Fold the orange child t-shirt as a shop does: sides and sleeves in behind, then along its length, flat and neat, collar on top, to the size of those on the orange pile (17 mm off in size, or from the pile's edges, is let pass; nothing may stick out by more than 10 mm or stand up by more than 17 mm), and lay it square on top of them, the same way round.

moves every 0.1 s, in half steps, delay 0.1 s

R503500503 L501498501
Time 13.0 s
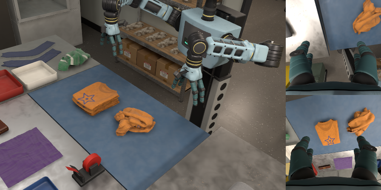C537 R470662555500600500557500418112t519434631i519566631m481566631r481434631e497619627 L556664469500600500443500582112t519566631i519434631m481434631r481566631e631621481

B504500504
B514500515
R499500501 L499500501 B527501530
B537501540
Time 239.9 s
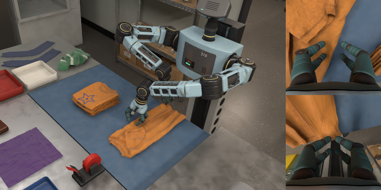C537 R551740553522597509452503588009t518487631i519512631m481512631r481488631e485658594 L505740511482598509411479541037t519525631i519472631m481473631r481525631e584663482

R453448475497532514500t501497500i500504500m500503500r500496500 L525452458498466489500
R430454461496538517500i500503500m500503500 L536456437499462487500m500501500
R415460452496540517500t500496500i500504500m500504500r500496500 L543464426499460487500
R407468443495540518500 L542472421499460487500
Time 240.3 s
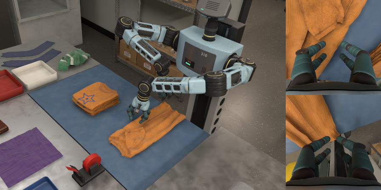C537 R544731550516599504467501594015t519484631i519516631m481515631r481484631e485652599 L508732504485599505404484525035t519525631i519474631m481474631r481525631e587658480

R406478441496540519500t500497500i500503500m500503500r500497500 L538478426499460487500
R410486441498540515500e504486495 L531484438500460488500e516482492
R419494443500540512500t500498500i500503500m500503500r500497500 L522490448499460491500e510486496
R425498441500542507500r500498500 L514494455498462494500
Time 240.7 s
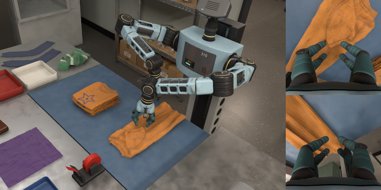C537 R528727540507600499490501599022t519481631i519519631m481519631r481481631e485650602 L515728492492600503400492502035t519525631i519474631m481474631r481525631e592655476

R429500436500542504500t500498500i500502500m500503500r500497500 L511496458500462496500
R431500432500544504500t500498500r500498500 L509496459500462496500
R433500428500544504500t500497500i500502500m500502500r500498500 L508496460500460496500t500501500r500501501
R439500425500544504500t500498500 L506496461500460496500
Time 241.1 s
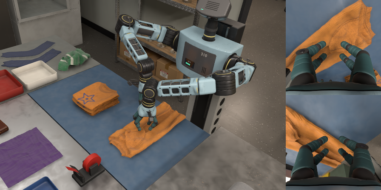C537 R515727530504600499514500599026t519479631i519521631m481521631r481479631e486650598 L516728484494600501402495480035t519525631i519474631m481474631r481525631e594653475

R439500423500544504500t500498500i500503500m500502500r500498500 L501496461501462497500r500501500
R441500419500542504500 L498496463501462497500
R444500415500544504500t500498500i500503500m500503500r500497500 L496498464501462497500i500499500m500499500
R445500409499542503500e531514421 L494498468500460496500
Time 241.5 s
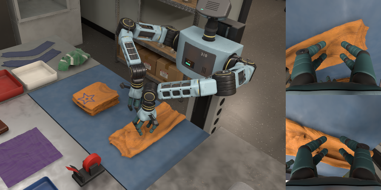C537 R505727517502600500538500592031t519476631i519524632m481523631r481477631e488652590 L517727478496600500409497458036t519526631i519474631m481474631r481526631e593654475

R447500408499542503500t500498500m500502500r500498500 L491498470500462496500
R452500412499540503500 L487498475501464497500
R460498421500536504500t500498500i500501500m500501500r500499500 L485498481499468498500
R469498437500528504500t500499500r500499500 L489498486499474498500
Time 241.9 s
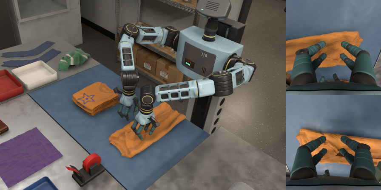C537 R495727502502600500559499580035t519474631i519525632m481525632r481475631e493654577 L515727472499600500420499439037t519526631i519474631m481473631r481526631e591655477

R479500452499520503500 L492498491499482498500
R489500471499512503500
R496500486
R501500497498502501500 L501498502500498500500
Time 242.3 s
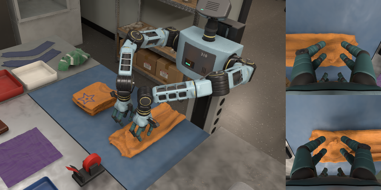C537 R490727493501600501570499571036t519473631i519526632m481526632r481474631e499658568 L513727470500600500429500430037t519526631i519473631m481473631r481526631e588657479

hold
hold
hold
hold
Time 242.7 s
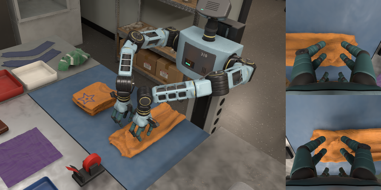C537 R490727492500600500571500571036t519473631i519526632m481526632r481474631e499658567 L513727470500600500429500429037t519526631i519473631m481473631r481526631e588657479

B501500500
B508500500
B519500500
B530500500
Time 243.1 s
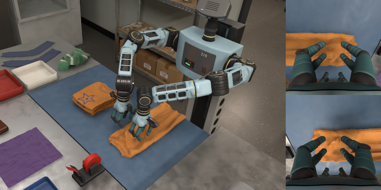C537 R489726491500600500571500571036t519473631i519526632m481526632r481474631e498658566 L512726469500600500429500429037t519526631i519473631m481473631r481526631e587657478

B533500500
B529500500
B518500500
hold
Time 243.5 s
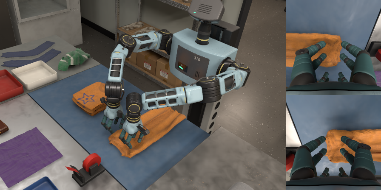C537 R479728481501600501571499571036t519473631i519526632m481526632r481474631e490658557 L502728459501600501429501429037t519526631i519473631m481473631r481526631e578657470

hold
hold
hold
hold
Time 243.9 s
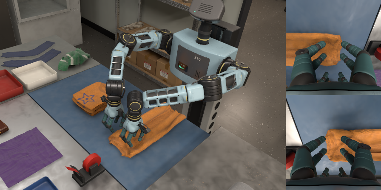C537 R480726482500600500571500571036t519473631i519526632m481526632r481474631e488658557 L503726460500600500429500429037t519526631i519473631m481473631r481526631e578656468

hold
hold
hold
hold
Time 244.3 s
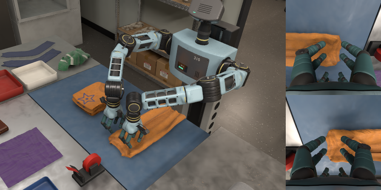C537 R480727481500600500571500571036t519473631i519526632m481526632r481474631e489658557 L502727459500600500429500429037t519526631i519473631m481473631r481526631e577657468

hold
hold
R503502501 L501502502
R503506501t500501500r500501500 L499506503i500501500m500501500
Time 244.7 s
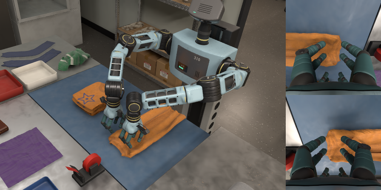C537 R480727481500600500571500571036t519473631i519526632m481526632r481474631e489658557 L502727459500600500429500429037t519526631i519473631m481473631r481526631e577657468

R503514498501500497500 L497514502502500499500
R502520496t500502499i500497499m500497499r500502499 L492520503t500499500r500499500
R503526493502500496500t500501500i500499500m500499500r500501500 L490528504504500500500i500501500m500501500
R503530493502500496500i500497499m500498499r500502499 L490532504504500500500i500501500m500501500
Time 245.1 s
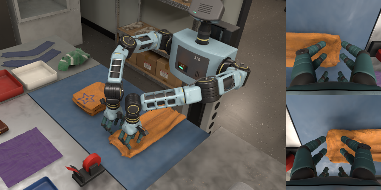C537 R480729481501600501571499571034t519475631i519525631m481525631r481475631e489660556 L501729459501600501429501429036t519526631i519474631m481474631r481526631e576659469

R503534493t500504499i500493498m500493498r500506498 L493534504504500500500t500495499i500507499m500507499r500494499
R502534496500500496500t500501500i500499500m500499500r500501500 L495534503503500498500t500498500i500502500m500502500r500498500
R502536496500500496500t500504499i500494499m500494499r500505499 L496534505503500498500t500495499i500508498m500508498r500493499
R502534499501500494500t500499501i500502501m500502501r500499501 L497534502503500498500t500501500i500499500m500499500r500501500
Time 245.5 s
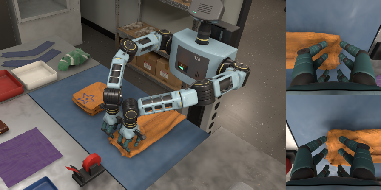C537 R480735479504600502571496571028t519477631i519521630m481522630r481478630e491664553 L500735460502600504429504429029t519523631i519478631m481478631r481523630e573664472

R502534499r500499501 L498536504504500500500
R503534501 L501534502
R501532502 L502532503r500501501
R502528503 L504528502
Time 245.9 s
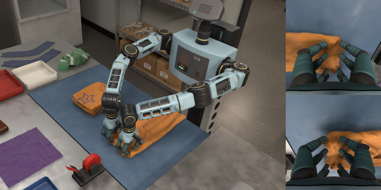C537 R480741479506600503570494571030t519476631i519522631m481523631r481477631e493668551 L499741460502600506429506430030t519523631i519477631m481477631r481523630e571669474

R502522503 L504522502
R502516503 L503516501
hold
R502504503
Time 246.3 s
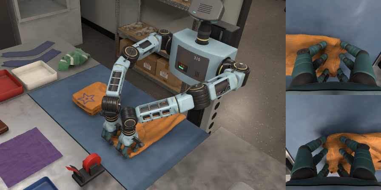C537 R480745479506600503571494571030t519476631i519523631m481523631r481477631e494671550 L499745460502600506429506429030t519523631i519477631m481477631r481523631e570671475

hold
Ri500501500m500501500
R501502502
Li500499501
hold
Rt500500499
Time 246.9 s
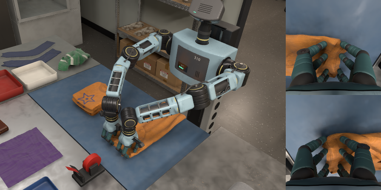C537 R480745479506600503571494571031t519476631i519523631m481523631r481477631e494671550 L499745460502600506429506430030t519523631i519477631m481477631r481523631e570672475

Rm500501501 Lm500499501r500501500
hold
R502502503t500503499i500496499m500497499r500504499 L504502502t500497500i500506499m500505499r500494499
R503502505t500509498i500487496m500488496r500513496 Lt500490497i500516495m500515495r500484495
Rt500502500i500495499m500494499r500506499 L505502504t500482493i500528488m500527488r500472488
R503502505t500511497i500481493m500481493r500519493 L505502504t500478490i500533482m500533483r500467482
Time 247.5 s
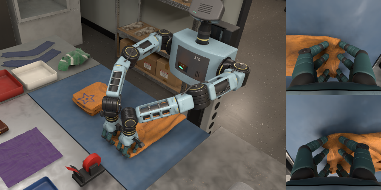C537 R480745479506600503570494571020t519481630i519518629m481518629r481483629e494671550 L499745460502600506429506430017t519518629i519485629m481484629r481515629e570672475

R505500504t500520492i500471485m500470485r500529485 L505500504t500484494i500523488m500523489r500477488
R506500506t500522490i500468482m500469482r500531482 L507498503t500492498i500512495m500513495r500487494
R506500506t500516493i500479488m500476486r500524486 L508498505t500493499i500511496m500512496r500488495
Rt500510496i500486494m500482492r500518491 Lt500494499i500510497m500510496r500489496
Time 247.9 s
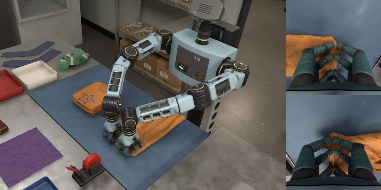C537 R481746479506600502571494571000t519489627i519505625m481508627r481492627e493671551 L499746460502600506429506429001t518511628i519493627m481492627r481508627e571671474

R506500506i500487494m500483492r500517492 L506500506t500493498i500511495m500511495r500487495
Rt500509497i500488495m500484493r500516493 Li500510496m500510496r500488496
R504500507t500514494i500482490m500478488r500522487 L506502506t500490496i500514493m500514493r500485493
R504500507
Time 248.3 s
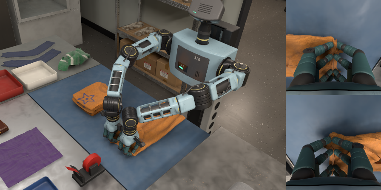C537 R481746480506600503570494571000t519489628i519505626m481508628r481492628e492670551 L500746461502600506429506430001t518511629i519494628m481492628r481507628e571670473

Rt500519490i500475484m500471481r500529481 L506500506t500484493i500522487m500523487r500477486
R505500504i500476484 Lt500482492i500525485m500526485r500474484
R505500504t500522488i500472480m500468477r500533477 L508500505t500478488i500530478m500532478r500468477
R505502504t500523487i500471479m500467476r500534475 Lt500477486i500532476m500533476r500467475
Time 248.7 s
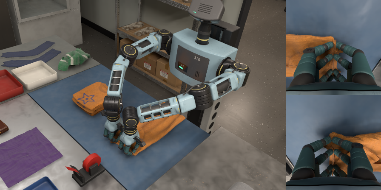C537 R482746480506600503571494571000t519489628i519505626m481508628r481492628e492670552 L500746461502600506429506430001t518510629i519493628m481492628r481507628e572670473

R506502506 L507502503m500533475
L505502504i500533475r500466474
R506502506 L506502506
L506502506
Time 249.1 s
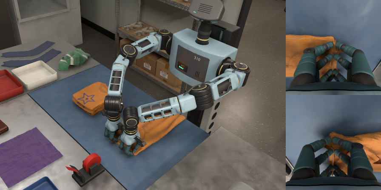C537 R482746481506600502571494571000t519489628i519504626m481508628r481492628e491670552 L501746462502600506429506430001t518510629i519494628m481492628r481507628e572670472

R505502504 Lt500476486
hold
L504502502
hold
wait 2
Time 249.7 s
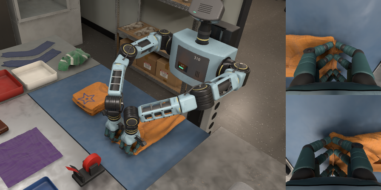C537 R482746481506600502570494571000t519489628i519504626m481508628r481492628e491669553 L501746462502600506429506429001t518510629i519494628m481492628r481507628e573669471

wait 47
R502500503 L504500502
R502496503 L504496502
R502492503 L505492504
R505488504 L505488504
R505484504 L505484504
R506480506 L505482504
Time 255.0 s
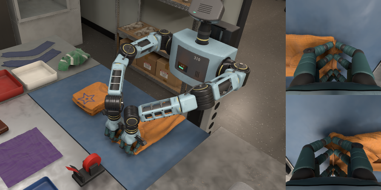C537 R483745481506600503571494571000t519489628i519504626m481508628r481492628e490669553 L501745462502600506429506430001t518510629i519494628m481492628r481507628e573668471

R506480506498500501500 L506480506498500501500
R507480507495500503500 L509480506495500503500
R507480507493500504500 L509480506494500506500
R508480509494500506500 L509480506494500506500
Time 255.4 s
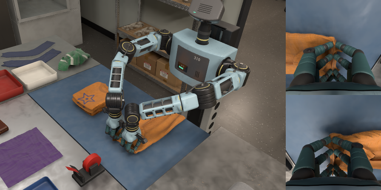C537 R483742482505600502571495571000t519489628i519504626m481508628r481492628e489666555 L502742463502600505429505429001t518510629i519494628m481492628r481507628e575666470

R510480508496500505500 L508480509496500505500
R510482508496500505500 L510480508496500505500
R508482509496500505500 L510482508496500505500
R508484509495500503500 L510484508496500505500
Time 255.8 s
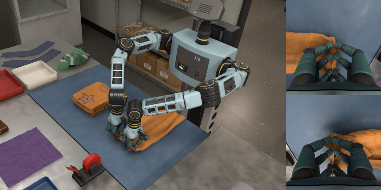C537 R484739483502600498571500571000t519489628i519504626m481508628r481492628e487663558 L503739464498600502429500429001t518510629i519494628m481492628r481507628e578662467

R507486507497500502500 L507486507
R505490504497500502500 L506490506497500502500
R502494503
hold
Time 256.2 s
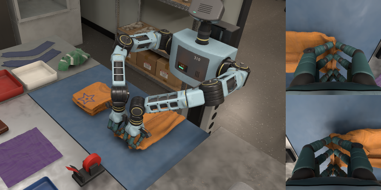C537 R485737484500600496571503571000t519489628i519504626m481508628r481492628e485660560 L504737465496600500429497429001t518510629i519494628m481492628r481507628e580659466

hold
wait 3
R502498503 L499498503
hold
hold
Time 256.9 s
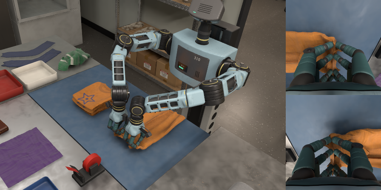C537 R485736484500600496571503571000t519489628i519504626m481508628r481492628e485660560 L504736465496600499429497429001t518510629i519494628m481492628r481507628e580659466

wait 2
R502496503499500503500 L505496504498500501500
R504492507498500504500 L506492506498500504500
R508484509496500505500 L510486508496500505500
R512480511494500506500 L512480511494500506500
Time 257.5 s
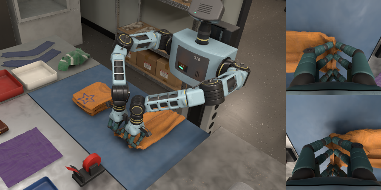C537 R485736484499600495571504571000t519489628i519504626m481508628r481492628e485659561 L504736465495600499429496429001t518510629i519494628m481492628r481507628e580658465

R514476515493500507500 L514476515491500508500
R516474518491500508500 L518474517491500508500
R519474519489500509500 L521474518492500510500
R520478520489500509500 L522478519490500511500
